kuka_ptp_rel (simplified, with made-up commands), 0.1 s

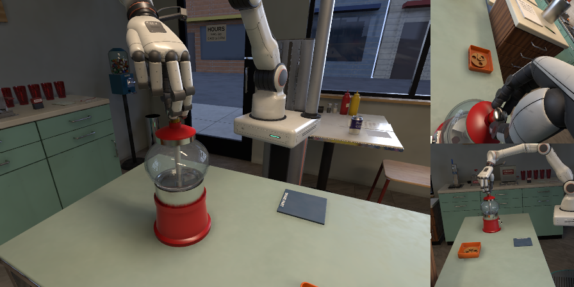R joints 3 28 74 13 86 -109, 690 99 327, -1 0 -100, 32 95 0, 21, tips 20 45 176, 34 87 178, 9 88 177, -14 58 82, -30 58 74. Torso joints 589. Base. Camera 1019 505 450, -70 -61 -38, -65 76 -1

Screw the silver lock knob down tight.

PTP_REL {A1 -0.92, A2 -2.99, A3 4.09, A4 0.51, A5 -7.58, A6 10.27}
GRIP(5.9)
SET_thumb({thumb_x 0.0, thumb_y -3.0, thumb_z 2.0})
SET_index({index_x 0.4, index_y 1.9, index_z 0.9})
SET_middle({middle_x 0.2, middle_y 1.1, middle_z 1.0})
SET_ring({ring_x -0.1, ring_y 1.5, ring_z -0.5})
